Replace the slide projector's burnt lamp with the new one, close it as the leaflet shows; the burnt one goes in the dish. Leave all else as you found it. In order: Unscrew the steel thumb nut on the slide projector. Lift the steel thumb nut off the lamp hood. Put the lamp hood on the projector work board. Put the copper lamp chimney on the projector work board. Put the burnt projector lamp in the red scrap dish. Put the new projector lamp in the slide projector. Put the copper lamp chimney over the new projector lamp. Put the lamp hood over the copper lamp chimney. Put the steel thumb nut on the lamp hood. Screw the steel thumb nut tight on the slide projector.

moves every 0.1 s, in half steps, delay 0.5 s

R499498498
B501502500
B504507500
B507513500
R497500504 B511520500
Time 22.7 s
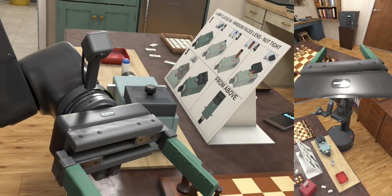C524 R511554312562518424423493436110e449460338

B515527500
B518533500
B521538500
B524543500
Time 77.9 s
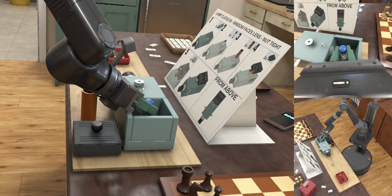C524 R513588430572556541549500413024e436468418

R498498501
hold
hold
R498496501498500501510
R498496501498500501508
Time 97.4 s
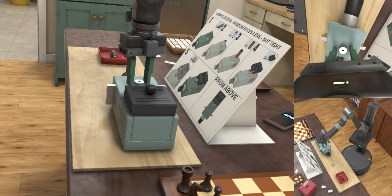C524 R504585458500600500585500553040e435465458

hold
hold
hold
hold
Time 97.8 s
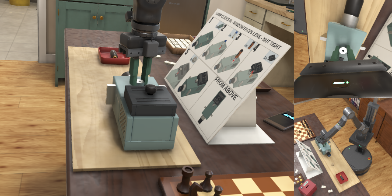C524 R504585458500600500585500553022e435465458

hold
hold
R495496498
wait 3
R498480496
R500462491
R504466466503498501500
R509482442504496503500
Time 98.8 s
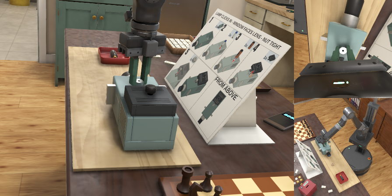C524 R504585458500600500585500553022e435464458

R509496447501496502500
R506504465500496500500
R502504483
R501500493
hold
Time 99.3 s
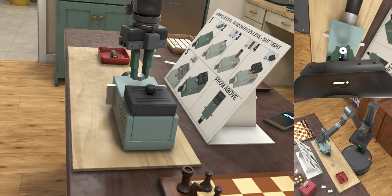C524 R505579453500600501584500554022e433463453

R497498499
hold
hold
hold
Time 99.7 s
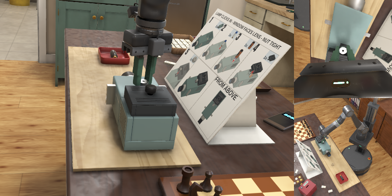C524 R506580446499600502583500556022e435464451

R496500500501500502500
R496506500
R498508501
R498504501
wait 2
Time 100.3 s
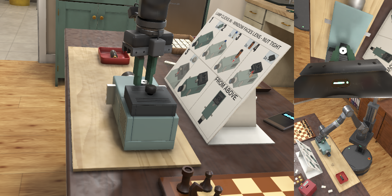C524 R506580446498600502583500556022e435464451

R497502499498500496500
R497506499495500496500
R498506501
R498506501500506500500
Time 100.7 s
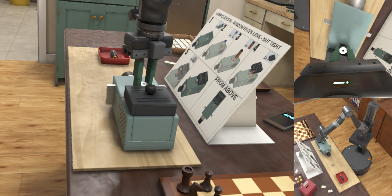C524 R506582446498600502583500556022e436464451

R498502501500528500500
R498498501500552500500
R498498501500564500500
R500498500500568500500
R500498500500568500500
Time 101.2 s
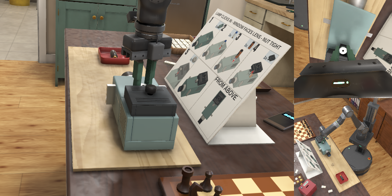C524 R507583446500600500583500556022e436465452

R500498500500562500510
R497498499500538500509
R497498499
hold
